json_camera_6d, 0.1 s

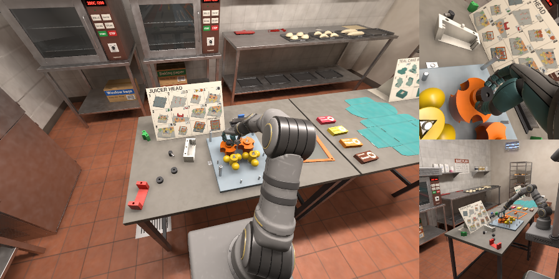R 98 14 834, 2 69 73, -67 -53 51, 34, tips 13 16 104, 18 62 105, 4 63 105. Base. Head -12 47. Camera 713, 0 -68 -73
{"arm": {"position": [0.098, 0.014, 0.834], "rotation": [-0.739, 0.498, -0.454, -0.674, -0.531, 0.514], "gripper": 0.034, "thumb": [0.013, 0.016, 0.104], "index": [0.018, 0.062, 0.105], "middle": [0.004, 0.063, 0.105]}, "base": [0.000, 0.000, 0.000], "head": [-0.202, 0.819]}

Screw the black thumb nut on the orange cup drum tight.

{"arm": {"position": [0.100, 0.013, 0.834], "rotation": [-0.192, 0.717, -0.670, -0.981, -0.142, 0.130], "gripper": 0.035, "thumb": [0.012, 0.016, 0.104], "index": [0.018, 0.063, 0.105], "middle": [0.003, 0.063, 0.105]}, "base": [0.000, 0.000, 0.000], "head": [-0.202, 0.819]}
